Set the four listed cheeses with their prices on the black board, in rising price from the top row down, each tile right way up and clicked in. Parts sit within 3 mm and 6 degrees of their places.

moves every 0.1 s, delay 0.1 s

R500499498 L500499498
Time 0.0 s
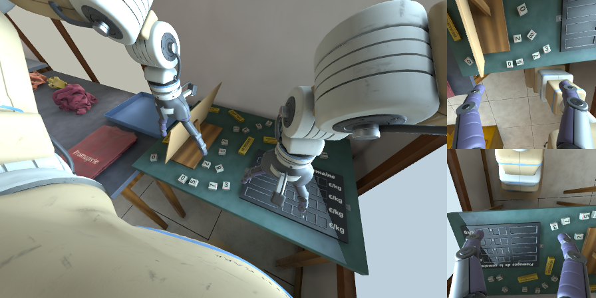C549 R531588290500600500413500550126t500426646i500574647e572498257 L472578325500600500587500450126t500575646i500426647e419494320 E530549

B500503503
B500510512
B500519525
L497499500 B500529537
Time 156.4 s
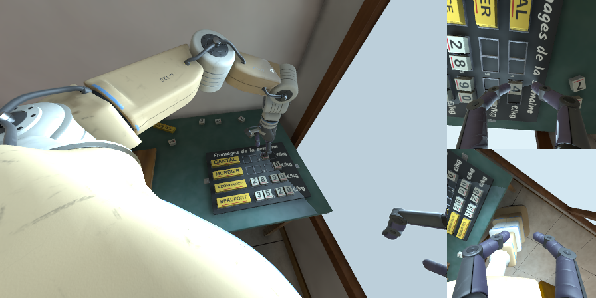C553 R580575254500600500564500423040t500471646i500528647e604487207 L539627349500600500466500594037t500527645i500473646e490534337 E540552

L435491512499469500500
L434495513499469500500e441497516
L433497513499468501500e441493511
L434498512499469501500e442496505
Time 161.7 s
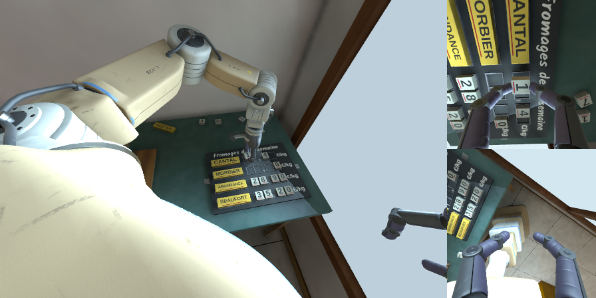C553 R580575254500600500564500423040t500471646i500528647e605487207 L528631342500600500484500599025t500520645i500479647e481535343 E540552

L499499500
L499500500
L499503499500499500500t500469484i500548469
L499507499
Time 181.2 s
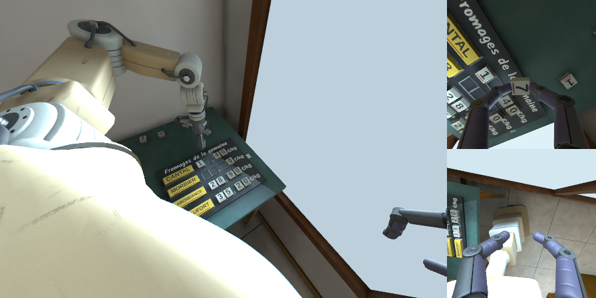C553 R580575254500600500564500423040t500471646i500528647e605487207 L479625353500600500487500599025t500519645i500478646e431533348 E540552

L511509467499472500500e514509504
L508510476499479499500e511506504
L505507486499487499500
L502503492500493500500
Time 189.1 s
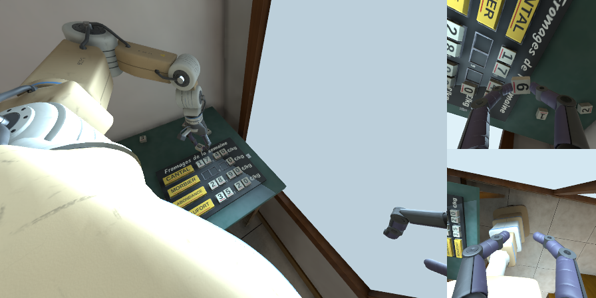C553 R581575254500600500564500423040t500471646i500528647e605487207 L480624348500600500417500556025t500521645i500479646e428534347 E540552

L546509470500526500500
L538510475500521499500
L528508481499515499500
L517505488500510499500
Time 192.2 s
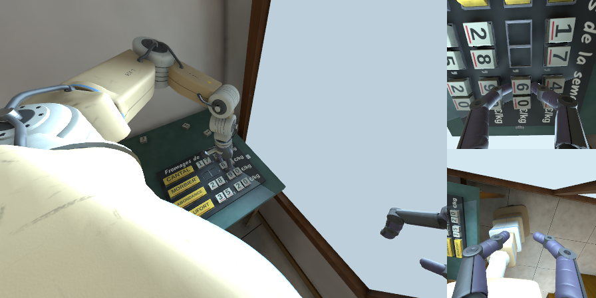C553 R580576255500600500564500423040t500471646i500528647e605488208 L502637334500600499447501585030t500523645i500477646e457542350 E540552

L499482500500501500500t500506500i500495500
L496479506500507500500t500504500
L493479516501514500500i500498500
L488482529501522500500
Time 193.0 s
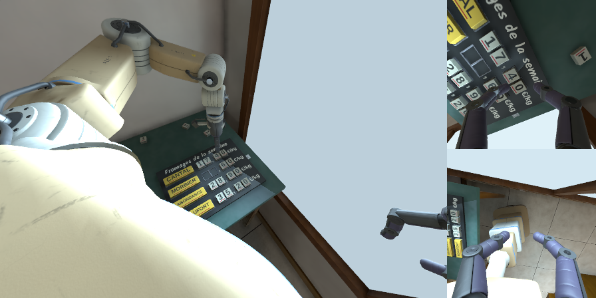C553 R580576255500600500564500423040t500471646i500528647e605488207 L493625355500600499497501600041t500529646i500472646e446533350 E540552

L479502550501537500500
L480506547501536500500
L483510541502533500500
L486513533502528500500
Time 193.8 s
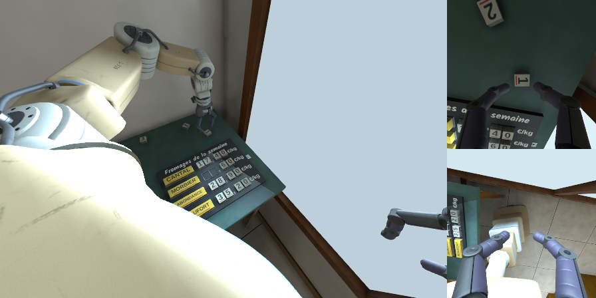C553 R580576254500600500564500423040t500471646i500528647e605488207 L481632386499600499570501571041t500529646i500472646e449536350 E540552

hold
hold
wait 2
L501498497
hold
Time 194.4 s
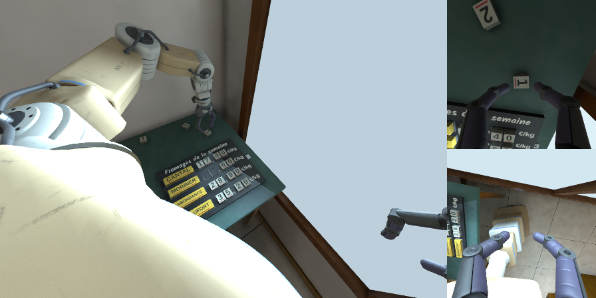C553 R580576254500600500564500423040t500471646i500528647e605488207 L481633386500600499572501570041t500529646i500472646e449536350 E540552

hold
hold
L500507497
L501514496
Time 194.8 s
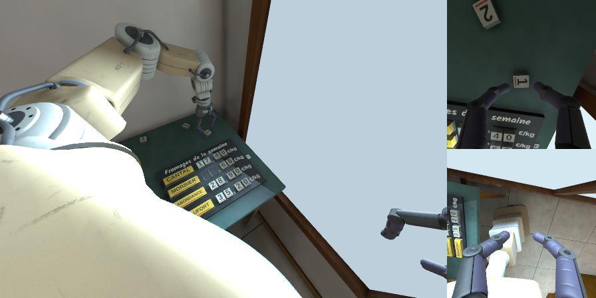C553 R580576254500600500564500423040t500471646i500528647e605488207 L481633386500600499572501570041t500529646i500472646e449536350 E540552

L501513497
L500509498t500494500i500504500
L500504499
L500501498i500504500
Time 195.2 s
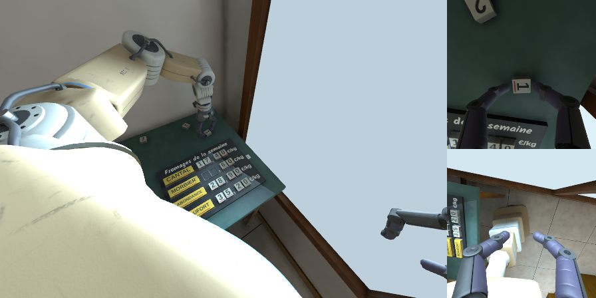C553 R580576254500600500564500423040t500471646i500528647e605488207 L481639385499600499572501570034t500525646i500474646e451540350 E540552

L500499498t500494500i500504500
Lt500495500i500504500
Lt500499500i500500501
Lt500488495i500519494
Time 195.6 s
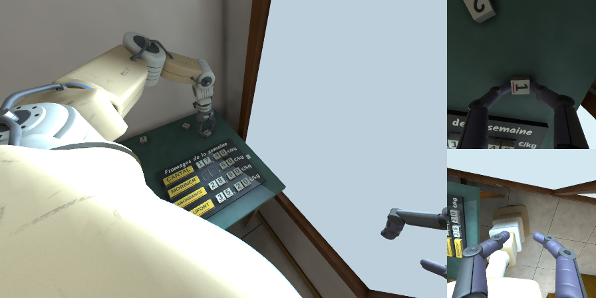C553 R580576254500600500564500423040t500471646i500528647e605488207 L481640385500600499572501570029t500521647i500475647e451540350 E540552

L500497498t500476489i500536483
L500489498t500468482i500547471
L500480496500498500500
L501473489500493500500t500468483i500546472
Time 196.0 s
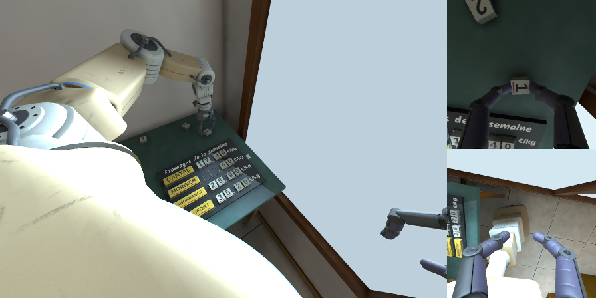C553 R580576254500600500564500423040t500471646i500528647e605488207 L481636385500600499571501570025t500519645i500477646e449538350 E540552

L503470479500486500500
L505476466500478500500
L507483455500471500500
L510489447499466500500
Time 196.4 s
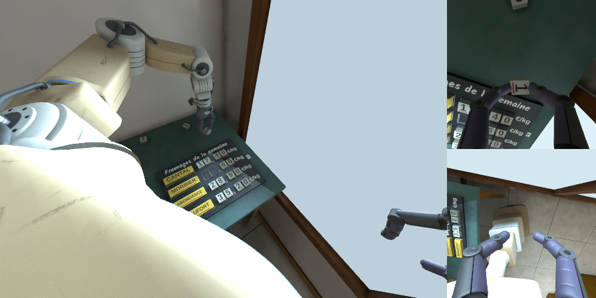C553 R580576254500600500564500423040t500471646i500528647e605488207 L483626372500600500546500589025t500519645i500477646e440533350 E540552

L511494442499463500500e494500500
L510498441499463500500e502501500
L510501441499463500500e511499501
L510506444498465500500e517502502
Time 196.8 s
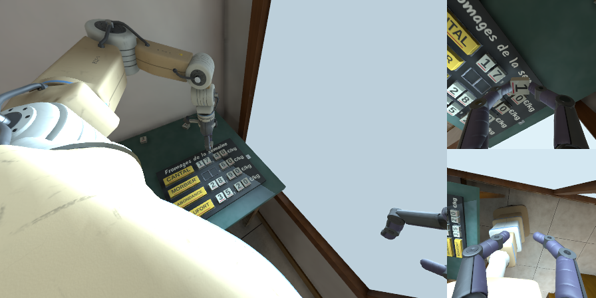C553 R580576254500600500564500423040t500471646i500528647e605488207 L487625351500600501499499600025t500519645i500477646e438533349 E540552

L509509449498468500500e522506502
L506511459499473500500
L505511469499479500500
L503509480499486500500
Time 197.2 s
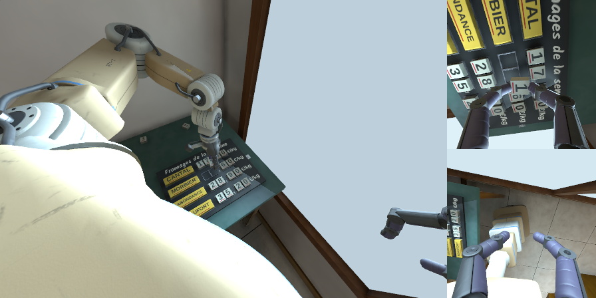C553 R580576255500600500564500423040t500471646i500528647e605488208 L491630330500600500454500589025t500519645i500477646e448537350 E540552

L501505490499493500500
L500501495
hold
hold
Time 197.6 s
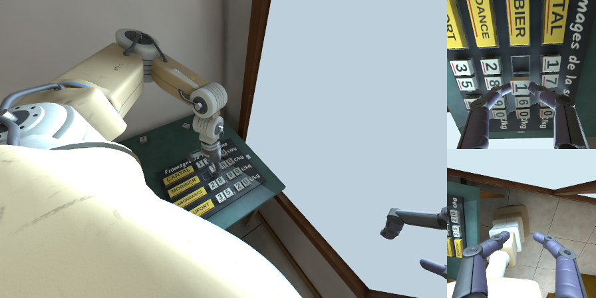C553 R580576255500600500564500423040t500471646i500528647e605488207 L491632328500600500448500585025t500519645i500477646e450538350 E540552

hold
hold
hold
L499499500500499500500
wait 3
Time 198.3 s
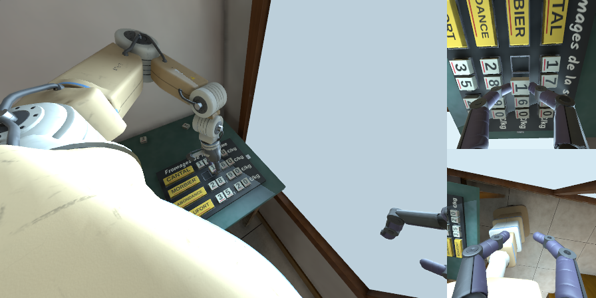C553 R580576255500600500564500423040t500471646i500528647e605488207 L491632328500600499447501585025t500519645i500477646e449538350 E540552

L500504499
L499508500500501500500
L499508500
L500507499
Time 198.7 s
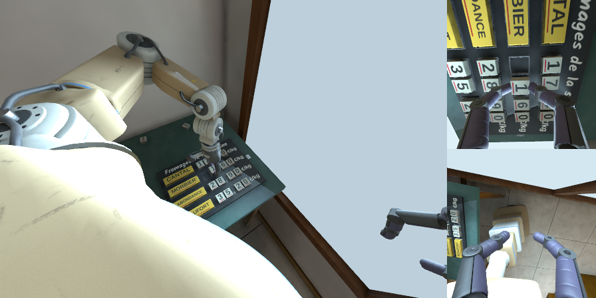C553 R580576255500600500564500423040t500471646i500528647e605488207 L491634328500600499448501585025t500519645i500477646e450540350 E540552

L500506498
L500505499
L500506499
L500507499
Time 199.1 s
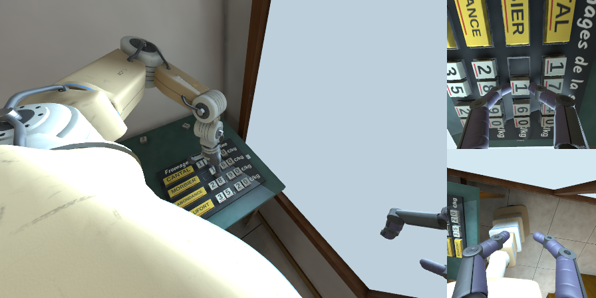C553 R580576255500600500564500423040t500471646i500528647e605488208 L491637328500600499448501586025t500519645i500477646e450542350 E540552

L499507499
hold
hold
L499503499t500483493i500526490
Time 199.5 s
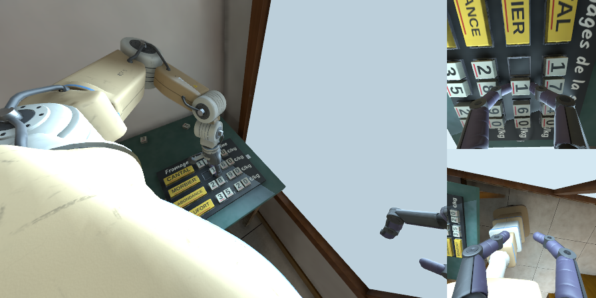C553 R581576255500600500564500423040t500471646i500528647e605488208 L491638329500600499448501586025t500519645i500478645e450542351 E540552

L500500498t500501500i500501500
L500498498501500500500t500502500i500499500
L500496498t500504500i500497500
L499489499t500503500i500497500
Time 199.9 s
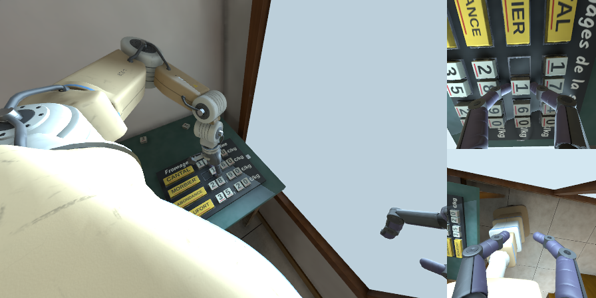C553 R580576255500600500564500423040t500471646i500528647e605488207 L491637328500600499448501586031t500523645i500475646e450542350 E540552

L499483500
L494480508500498500500t500504500
L488480519500495500500
L481482533500492500500t500504501i500499501e468486497
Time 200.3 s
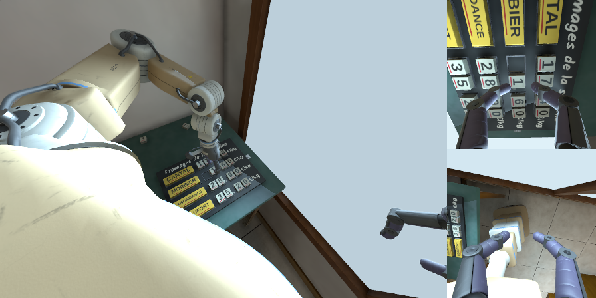C553 R580576255500600500564500423040t500471646i500528647e605488208 L489630331501600500446501584036t500526645i500473646e447538350 E540552

L475486543500489500500e465489494
L471490551500488501500i500499501e466494494
L468493555500487501500i500499500e472498493
L467496556501487500500e480499493
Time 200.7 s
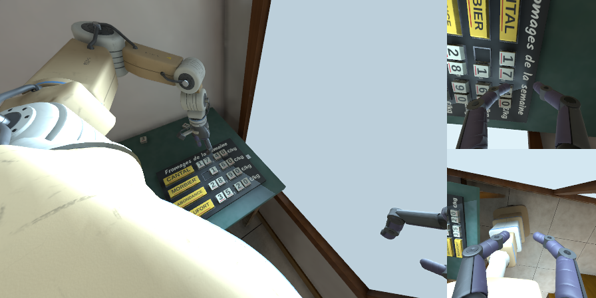C553 R580576255500600500564500423040t500471646i500528647e605488207 L478625351500600499433501574040t500529646i500472647e432534348 E540552

L468499554501487501500
L467501556501487501500
L468503556501487501500
L470508552502488501500
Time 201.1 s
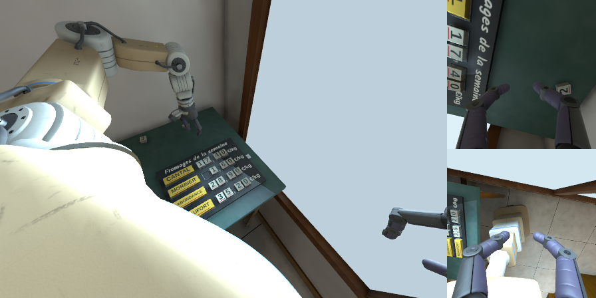C553 R581575254500600500564500423040t500471646i500528647e605487207 L464625376501600498420502559041t500529646i500472646e425533346 E540552

L473511546502489501500
L478512537502491501500
L484512528501493501500
L491509517501495501500
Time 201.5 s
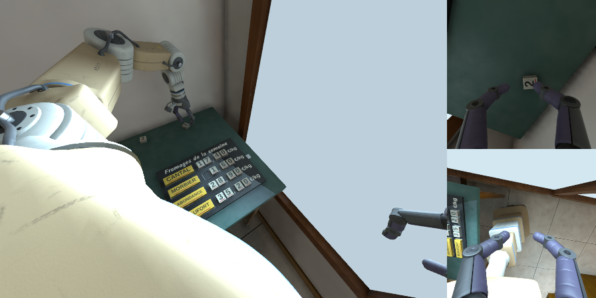C553 R581575254500600500564500423040t500471646i500528647e605487207 L452631397501600498411501545041t500529646i500472646e437539349 E540552

L496504508
L498501502
L499499499501500500500
L500499498
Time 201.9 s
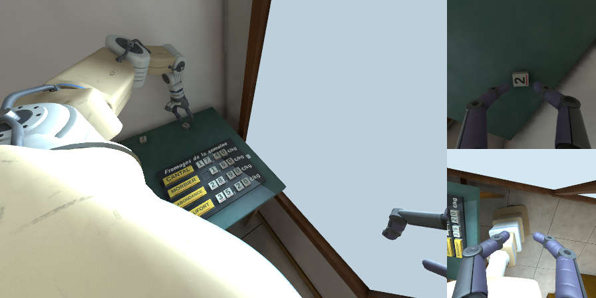C553 R580575254500600500564500423040t500471646i500528647e605487207 L451632399500600499410501544041t500529646i500472646e441541350 E540552

hold
hold
hold
L501497496
hold
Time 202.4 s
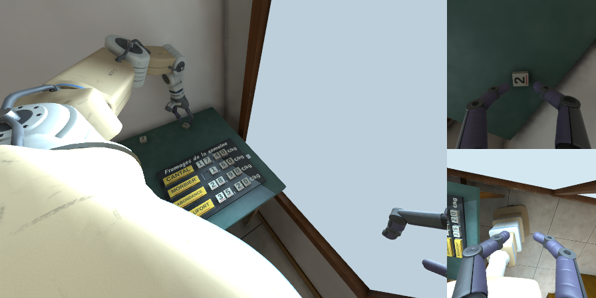C553 R580575254500600500564500423040t500471646i500528647e605487207 L451633399500600500410501543041t500529646i500472646e441541349 E540552

hold
hold
L500506497
L499513496
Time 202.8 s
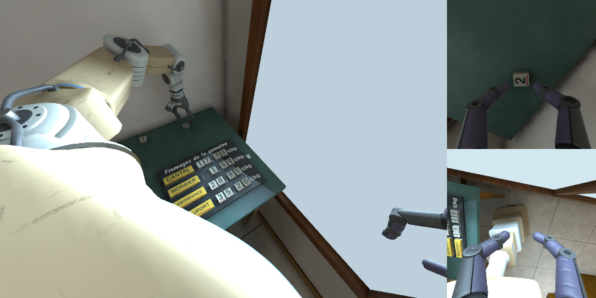C553 R580575254500600500564500423040t500471646i500528647e605487207 L451632399501600500410501543041t500529646i500472646e440541349 E540552

L500513497
L500509498t500494500i500505500
L500504498
Lt500494500
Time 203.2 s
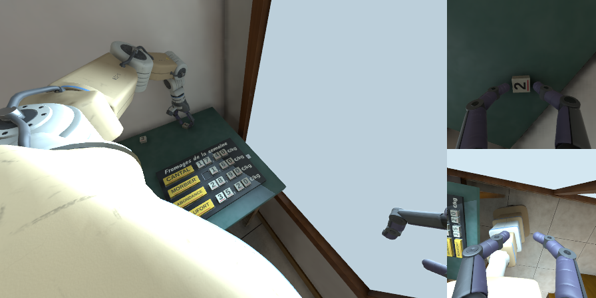C553 R580575254500600500564500423040t500471646i500528647e605487207 L451638399500600499410501543039t500528646i500472646e442545349 E540552

Lt500494500i500505500
L500498497t500494500i500505500
Lt500494498i500509498
Lt500482492i500528488
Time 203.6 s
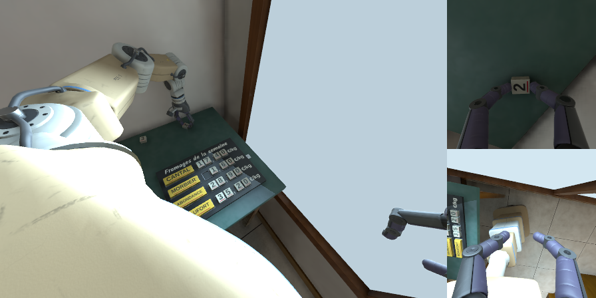C553 R580575254500600500564500423040t500471646i500528647e605487207 L451639399500600500410501543029t500522647i500476647e442545349 E540552

L500497498t500471484i500543475
L500489498t500468482i500546471
L501480496500501500500t500468483i500546472
L503475491500507500500
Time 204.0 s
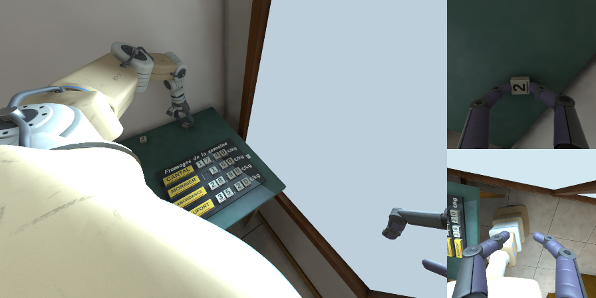C553 R580575254500600500564500423040t500471646i500528647e605487207 L451637399500600500410501543025t500519645i500477646e441544349 E540552

L504475486500516500500i500547472
L507480479500527500500e481480498
L511486473500536500500e482481496
L513490469500542500500e486487494
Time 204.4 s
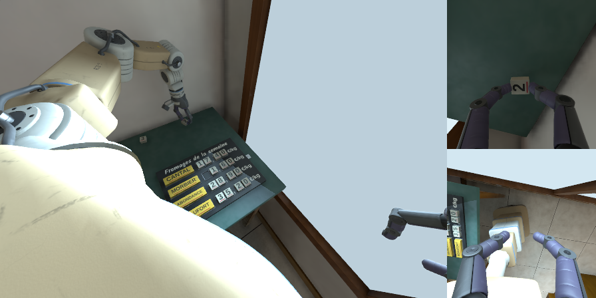C553 R581576254500600500564500423040t500471646i500528647e605487207 L453628394500600500423500564025t500519645i500477646e433536348 E540552

L514492466499544500500
L514493466499544500500
L514494466500544500500
L515496466500546500500
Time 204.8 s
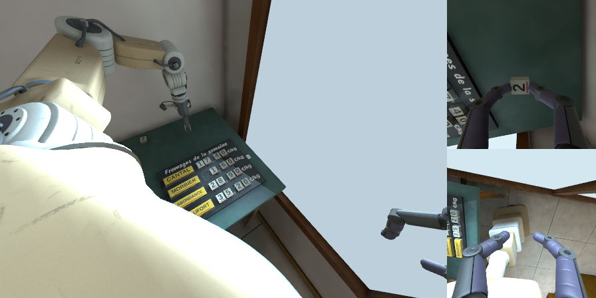C553 R581576254500600500564500423040t500471646i500528647e606488207 L459625381500600500477500597025t500519645i500477646e425532346 E540552

L514497467499545500500
L514497466499544500500
L514497466499544500500e505494501
L514498466500545500500e508496502
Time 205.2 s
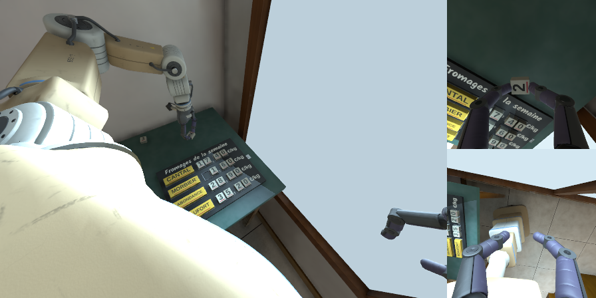C553 R581576254500600500564500423040t500471646i500528647e605488207 L465625366500600500545500589025t500519645i500477646e423530345 E540552

L515499466500545500500e507502503
L515500466499545500500
L514500467499544500500
L514501467500544500500
